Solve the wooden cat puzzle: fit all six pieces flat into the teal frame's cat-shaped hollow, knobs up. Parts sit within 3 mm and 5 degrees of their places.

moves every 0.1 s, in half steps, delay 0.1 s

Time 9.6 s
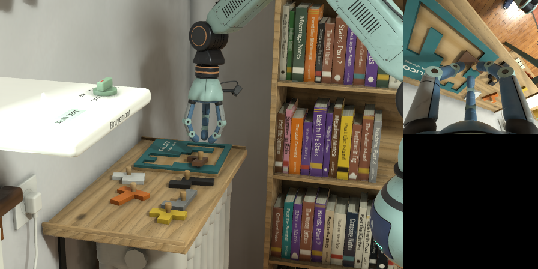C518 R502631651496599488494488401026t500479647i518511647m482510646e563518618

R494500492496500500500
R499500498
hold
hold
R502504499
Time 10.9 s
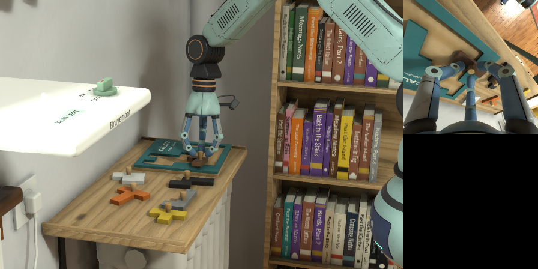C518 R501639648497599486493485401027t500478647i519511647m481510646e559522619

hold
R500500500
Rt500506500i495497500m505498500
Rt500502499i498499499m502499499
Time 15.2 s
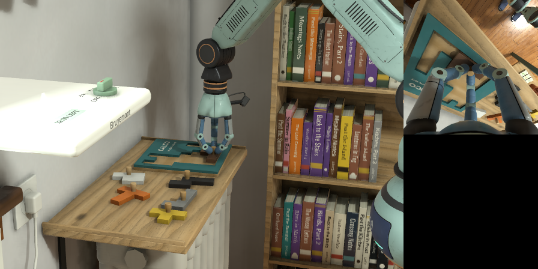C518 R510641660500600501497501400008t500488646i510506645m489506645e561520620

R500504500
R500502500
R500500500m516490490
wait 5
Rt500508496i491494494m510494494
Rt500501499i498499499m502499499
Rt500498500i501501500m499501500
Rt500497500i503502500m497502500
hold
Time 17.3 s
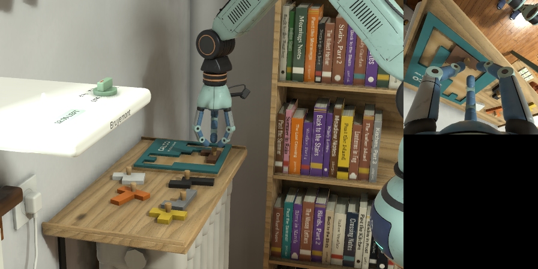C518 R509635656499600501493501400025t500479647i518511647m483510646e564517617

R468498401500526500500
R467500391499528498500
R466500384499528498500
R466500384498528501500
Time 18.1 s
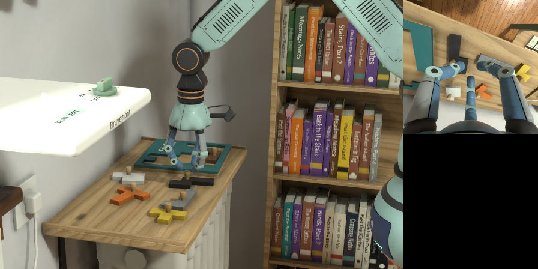C518 R494634608500600501453501412026t500479647i518511647m482510646e560515597

R465500387497528499500
R465500392498528501500
R470502405498524501500
R478506428498518501500
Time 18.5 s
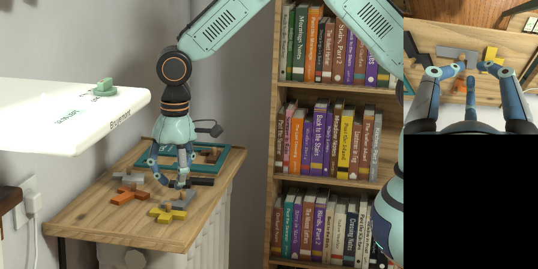C518 R486634584500600501436501423026t500479647i518511647m482510646e555518587

R488512456498512501500
R494510480
R497506495
hold
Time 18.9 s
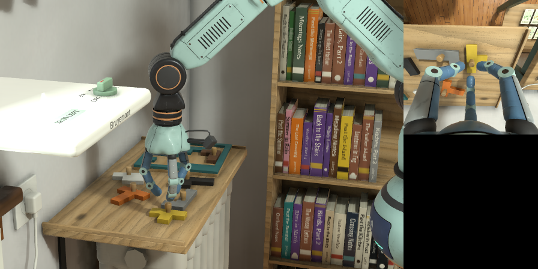C518 R483636575500600500430500428026t500479647i518511647m482510646e553521583

hold
hold
R502504499
R501512497
R501524497
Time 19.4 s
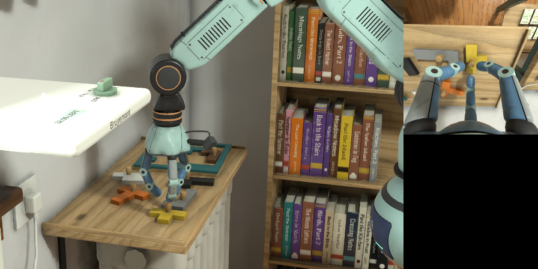C518 R483636575500600500430500428026t500479647i518511647m482510646e553522583

R499532498
R500528500
R500516500
R500506500
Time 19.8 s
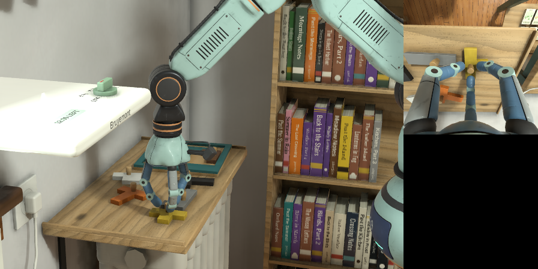C518 R483642575500600500430500428026t500479647i518511647m482510646e550524582

R500502500
hold
Rt500505500i496497500m505497500
Rm508495500
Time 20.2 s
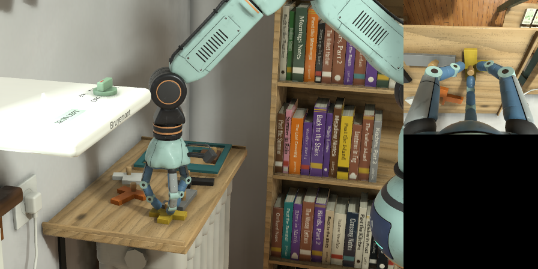C518 R483643575500600500430500428026t500479647i518511647m482510646e550525582

Rt500505500i495497500m504498500
Rt500505500i495497500m504498500
Rt500505500i495497500m503499500
Rt500504499i495497498m505497498
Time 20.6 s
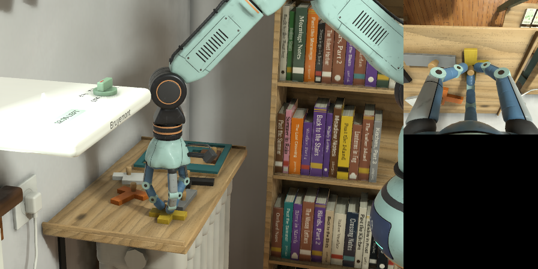C518 R483643575500600500430500428013t500485647i513507647m488507647e550525582

Rt500508496i490494494m511493494
Rt500510495i487493492m514492492
Rt500508495i489494493m512493493
Rm511494494
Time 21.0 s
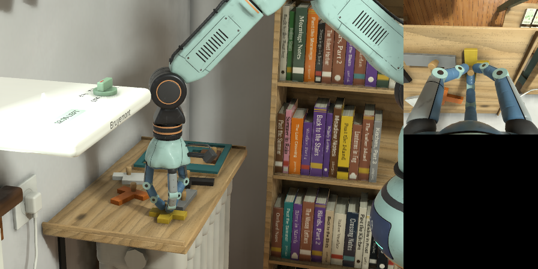C518 R483643575500600500430500428009t500487646i511506646m490506646e550525582

Rt500506496i492495495m509495495
Rt500506497
Rt500507497i491495495m510494495
R500498500t500509496i489494494m511493493
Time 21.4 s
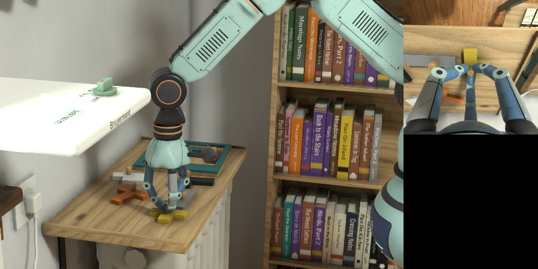C518 R483643575500600500430500428009t500487646i511506646m490506646e550525582

R500492500
R500482500
R500462500i489495494m511494494
R499448503
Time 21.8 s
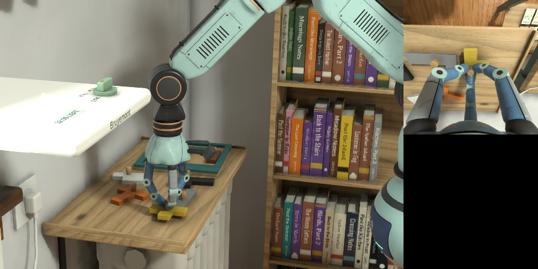C518 R483640575499600500430500428009t500487646i511506646m490506646e551524582

R500452513
R497462529
R494480557
R493494585
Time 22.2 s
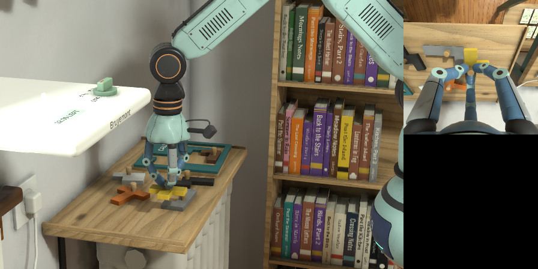C518 R483630580499600500430499428009t500487646i511506646m490506646e555519584

R490500605
R490502614500498500500
R491502616
R489500617501498502500t500507496i490494494m510494494
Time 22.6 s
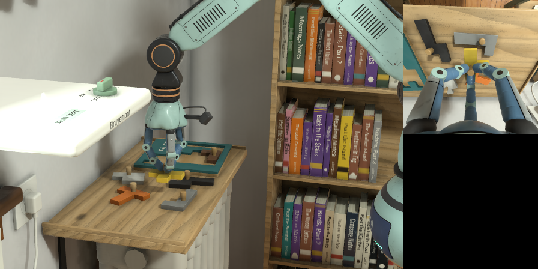C518 R481631603500600499431499428008t500487646i511506646m490506646e554520593

R489500617t500509496i489493494m512493493
R491500616t500507497i490494495m510494494
R491500616500498500500t500509496i488494494m512493493
R489500617t500508496i490495494m510494494
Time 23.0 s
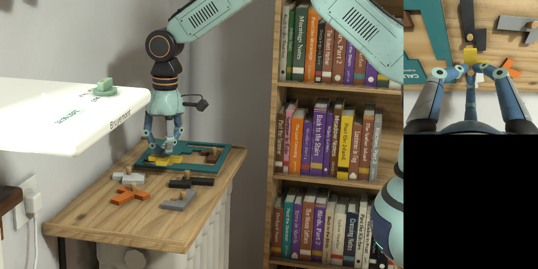C518 R479630629499600499432499427009t500487646i511505646m490506646e552524605

R489500617501498502500
R491502611
R492506588501500502500i489494494m511493493
R494514562t500510495i488493493m513492492
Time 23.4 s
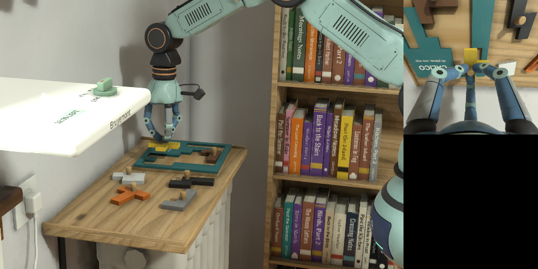C518 R478631654499600499433498426009t500487646i511506646m490506646e549532617

R496526536t500509496i489494494m512493493
R499536514t500508496i490495495m510494494
R499532503
R500520500
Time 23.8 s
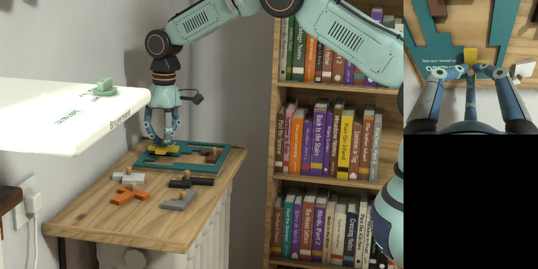C518 R477637661498600499433498426009t500487646i511506646m490506646e547538622

hold
hold
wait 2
R499502498
R499506498500502500500
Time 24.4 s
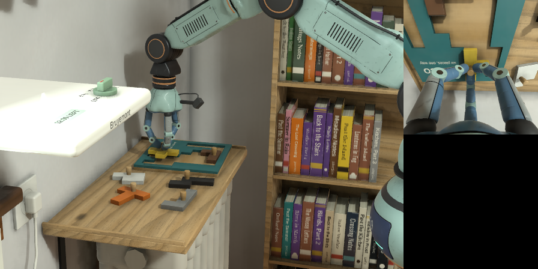C518 R477638661498600499433498426009t500487646i511506646m490506646e547539623

R500508500
R500510500
R498510501
R498508501500498500500
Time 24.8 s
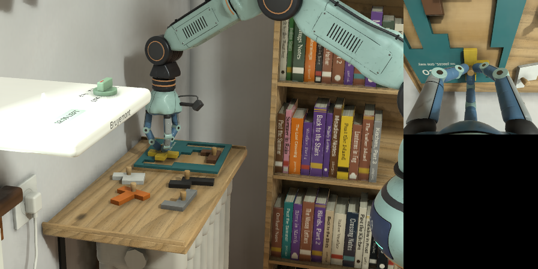C518 R477640660498600499432498427009t500487646i511506646m490506646e546540623

R498506501
hold
hold
Rt500506497i493496496m508495496
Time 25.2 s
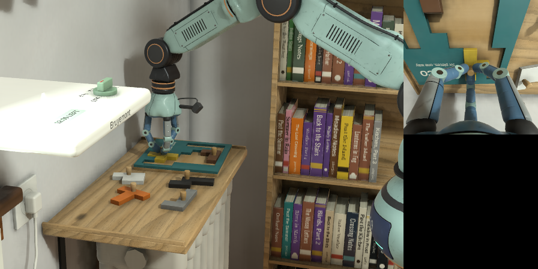C518 R477641661498600499433498426010t500487646i512506646m489506646e546541623

Rt500502499i498499499m503498499
Rt500499500i501501500m499501500
Rt500497500i503502500m497502500
Rt500497500
Ri502501500
Ri502501500m497501500
Rt500499500m497501500
Rt500498500i501501500m498501500
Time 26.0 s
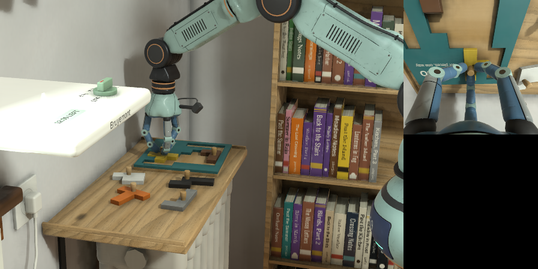C518 R477641661498600499433498426016t500483646i515508646m487508646e546541623

R500492500
R500480500t500496500i503502500m497502500
R497468495
R490462485500498500500
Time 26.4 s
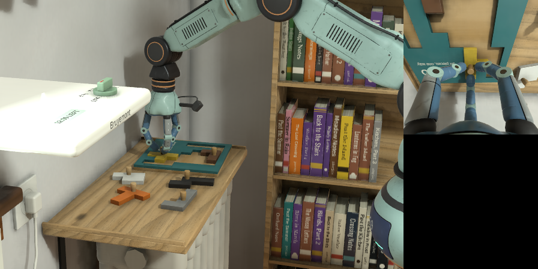C518 R477639661498600499433498426021t500481646i516509646m484509646e546540623

R474474459500492500500t500499501
R461490435499488498500
R447498413501484497500
R441502402502482499500
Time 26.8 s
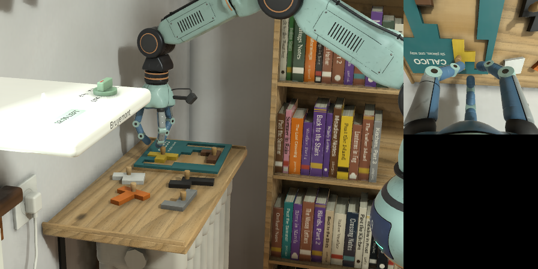C518 R471634652499600499436498423026t500478647i518510646m482510646e545539618

R444502407502482499500
R454502422500486500500
R471510450500490500500
R485512476
